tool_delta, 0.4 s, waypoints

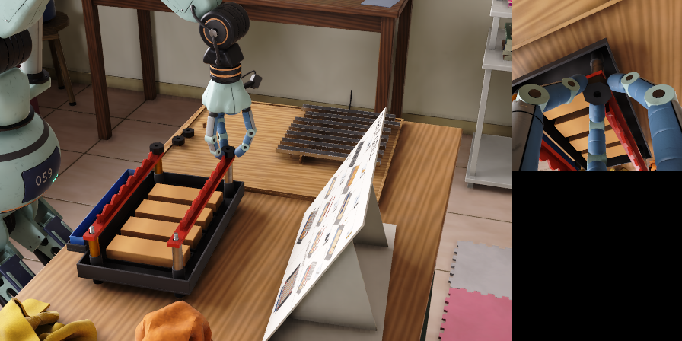R -60 671 1306, 0 100 -1, 36 0 -93, 25, tips 0 -19 148, 18 11 148, -18 11 148. Base. Camera 1585, 0 48 87, 100 1 0

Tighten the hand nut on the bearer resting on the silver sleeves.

R500500501500500502482t500525483i469482476m530483477 B500500500
